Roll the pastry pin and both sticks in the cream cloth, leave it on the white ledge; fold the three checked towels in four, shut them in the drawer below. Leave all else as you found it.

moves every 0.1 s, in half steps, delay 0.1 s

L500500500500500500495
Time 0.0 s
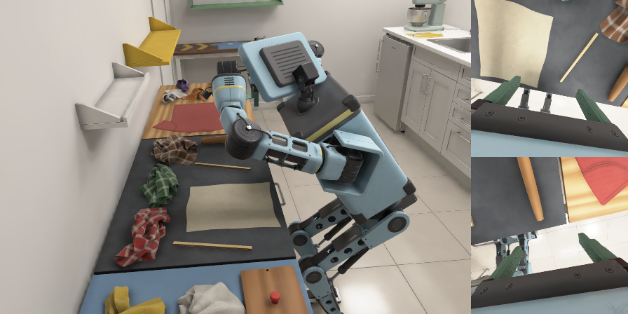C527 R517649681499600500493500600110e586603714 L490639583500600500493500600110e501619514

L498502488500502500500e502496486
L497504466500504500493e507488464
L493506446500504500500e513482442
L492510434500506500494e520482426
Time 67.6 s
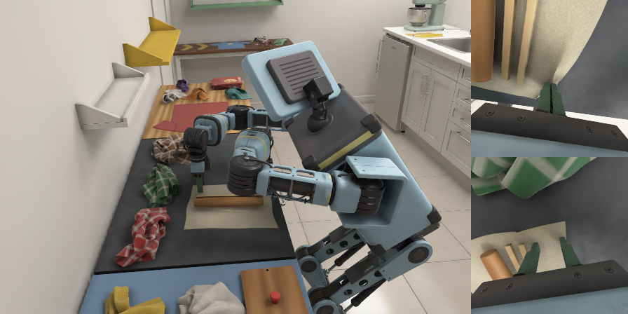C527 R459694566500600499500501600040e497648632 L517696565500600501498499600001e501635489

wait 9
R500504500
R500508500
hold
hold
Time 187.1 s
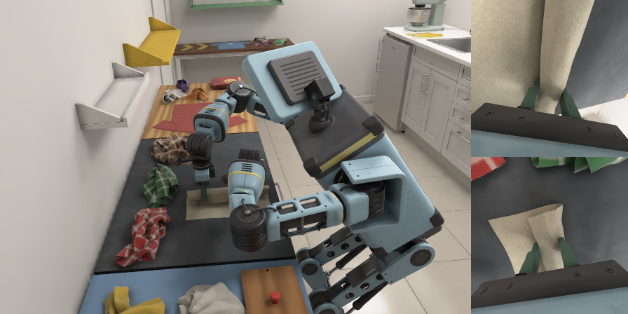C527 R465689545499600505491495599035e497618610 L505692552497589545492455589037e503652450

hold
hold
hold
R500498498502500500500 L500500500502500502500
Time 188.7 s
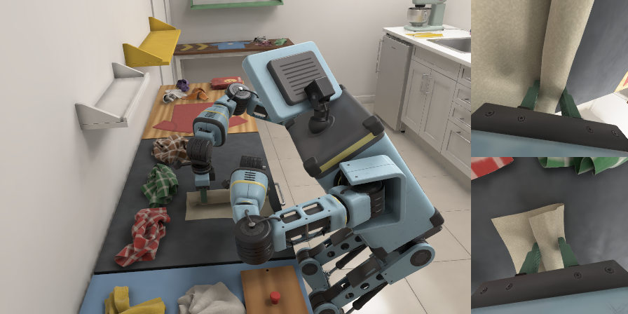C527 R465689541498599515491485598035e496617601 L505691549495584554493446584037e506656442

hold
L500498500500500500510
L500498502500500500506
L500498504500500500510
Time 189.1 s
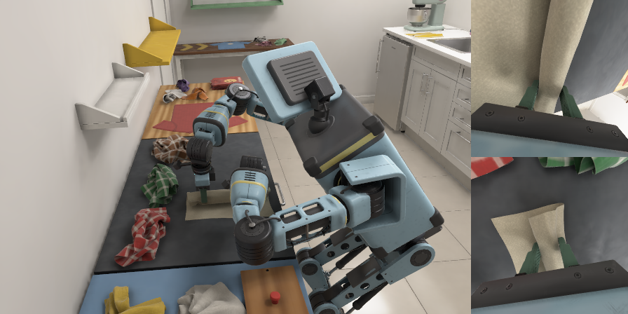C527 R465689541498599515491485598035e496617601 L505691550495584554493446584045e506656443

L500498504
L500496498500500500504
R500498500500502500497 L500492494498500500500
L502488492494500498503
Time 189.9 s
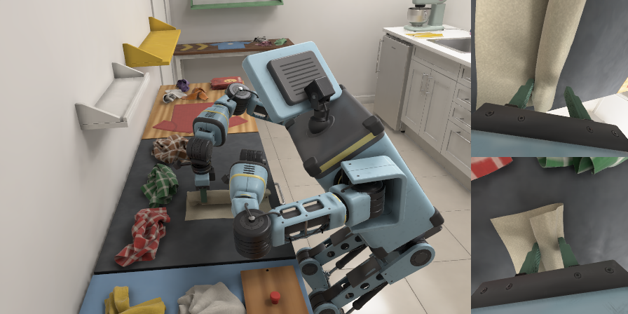C527 R465689541498599515492485598035e496617601 L505686547496588548492452587061e505651444

L500484486490500500500
L500486488490500498503
L502486488490500498500
L502488488490500500503
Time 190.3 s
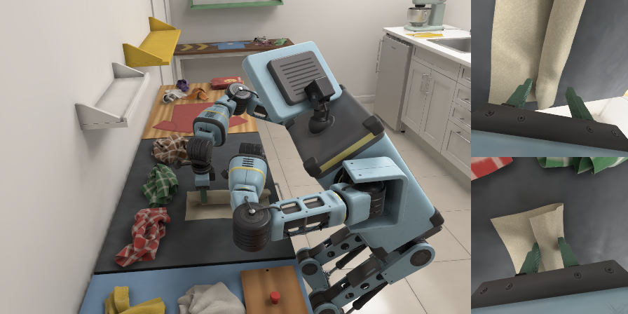C527 R465689541498599515491485598035e496617601 L505683544497591541492459591067e505646445

L502490490490500500500
L500494492490500500500
L500496494492500500500
L500498498
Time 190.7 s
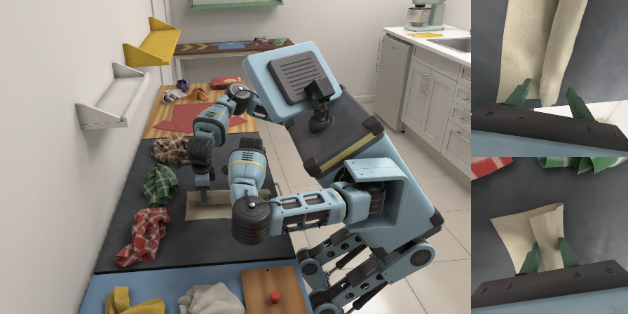C527 R465689541498599515491485598035e496617601 L506681542497594534492466594070e504643446

hold
hold
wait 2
R500500500502500500500
R500500500508500500500
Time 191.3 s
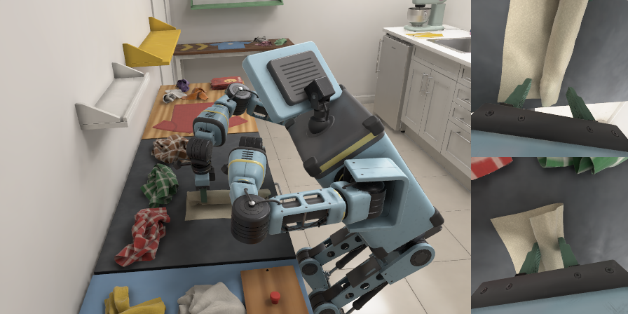C527 R465689541498599515491485598035e496617601 L505681542497594534492466594070e504643447

R502500498514500500500
R502502496516500502500
R500504496516500502500
R500504496516500500500
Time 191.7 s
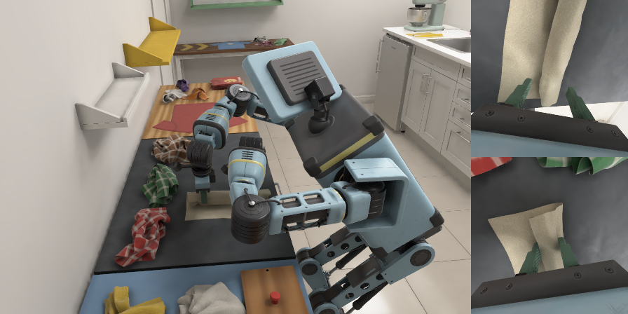C527 R465689541497597525492475596035e496617594 L505681542497594534492466594070e504643447

R500502496518500500500e505498460
R500504496516500502500
R500504496514500502500
R500506498516500500500
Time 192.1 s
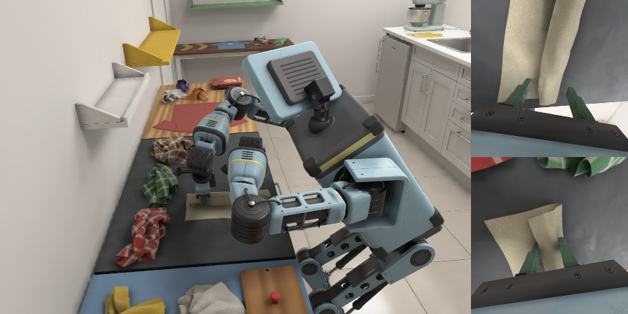C527 R465691540497593537492463593035e497617586 L506681542497594534492466594070e504643447

R500504498516500500500
R500502498510500502500
hold
hold
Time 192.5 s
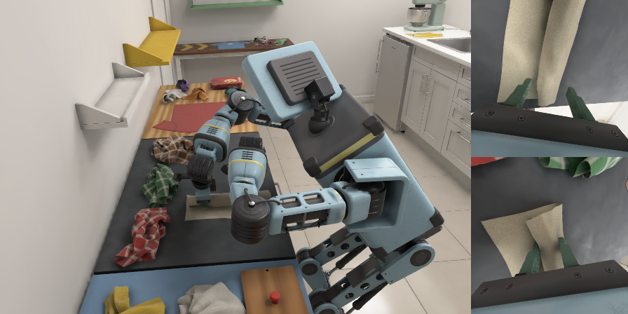C527 R465692540496589545492455589035e497619581 L505681542497594534492466594070e504643447

hold
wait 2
R500500500
R500502500
R500504498
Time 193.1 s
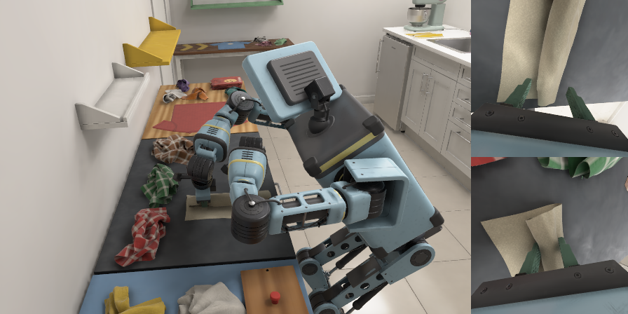C527 R465692540496589545492455589035e497619581 L505681542497594534492466594070e504643447

R500504498
R502504500
R502504500
hold
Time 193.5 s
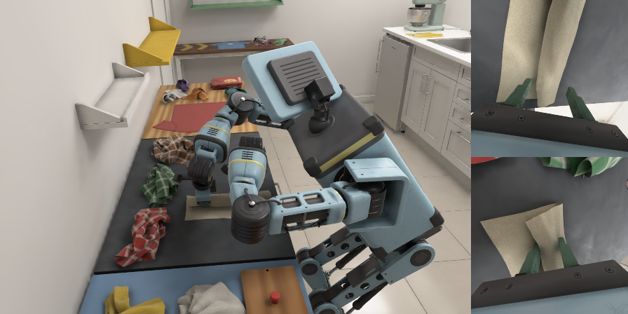C527 R465693540496589545492455589035e497619581 L505681542497594534492466594070e504643447

hold
R500500498500500500497
hold
R500500500
hold
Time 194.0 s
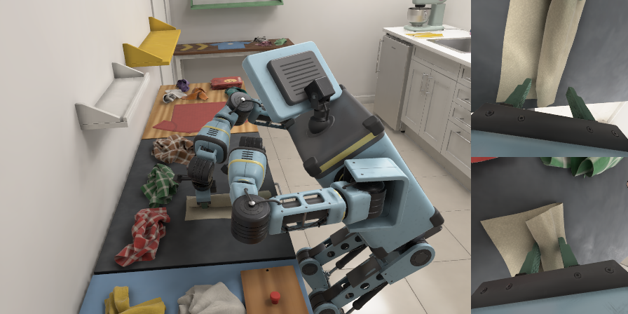C527 R465693540496589545492455589035e497619581 L505681542497594534492466594070e504643447

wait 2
R500498498500500500505
R500496498498500500515
R500494498492500500500
R500492498486500498503
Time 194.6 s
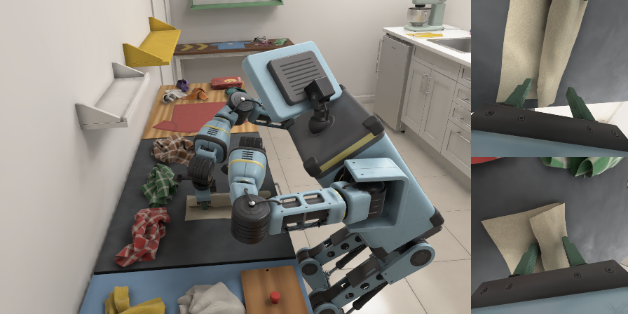C527 R465692539496590543492457590050e497619582 L506681542497594534492466594070e504643447

R500490498484500498500
R500488498488500500500
R500486498490500500500
R500484498490500498500e504486516
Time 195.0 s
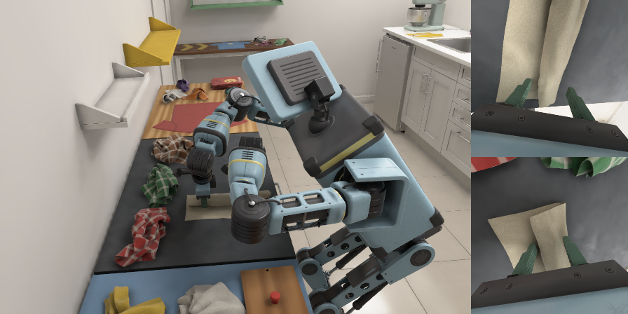C527 R465689539497594534491466594053e497617588 L506681542497594534492466594070e504643447

R500482498490500498500 Le500496500
R500482498490500500503
R500482498490502500500
R500482498492500498500
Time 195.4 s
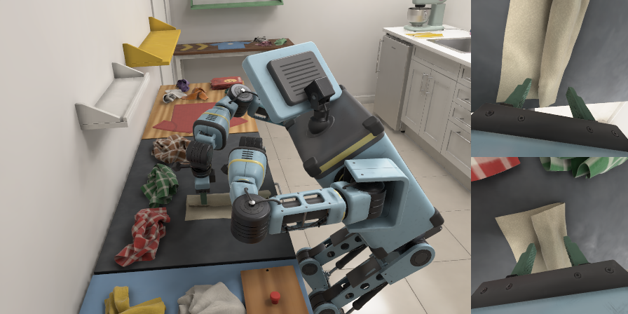C527 R465685538497596526492474596056e498614592 L506681542497594534492466594070e504642447

R500482498492500498500
R500486498490500500500
R500488498490500500500
R500490498492500500500
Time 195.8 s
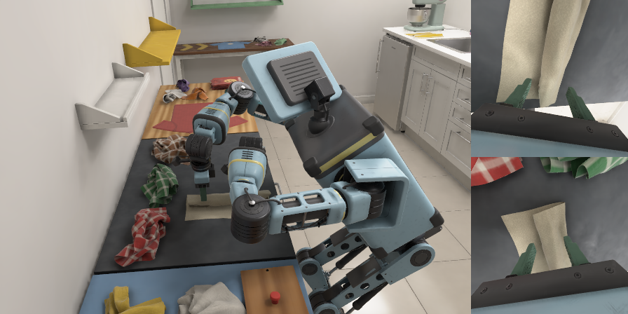C527 R465681538498598519491481598056e498613595 L505681542497594534492466594070e504642447

hold
R500500498498500500500
hold
hold
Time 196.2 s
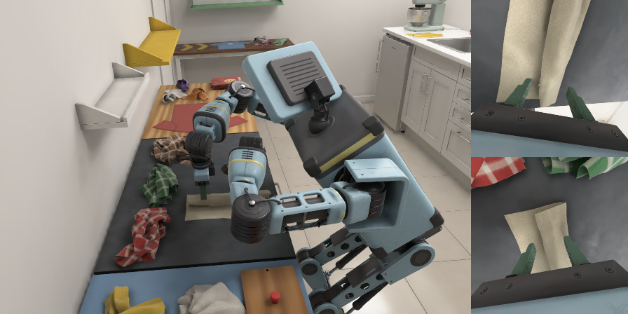C527 R465681537498599517491483598056e498613597 L505681542497594534492466594070e504642447

hold
hold
hold
hold
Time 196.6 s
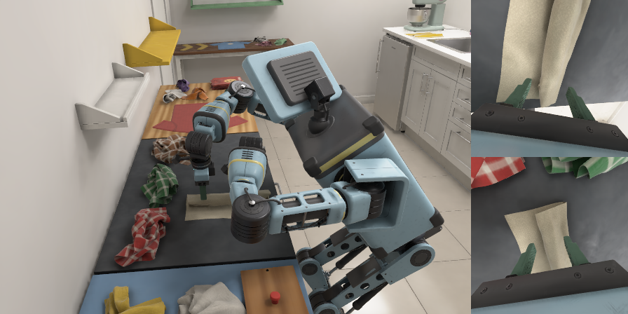C527 R465681537498599517491483598056e498613597 L505681542497594534492466594070e504642447

hold
hold
hold
hold
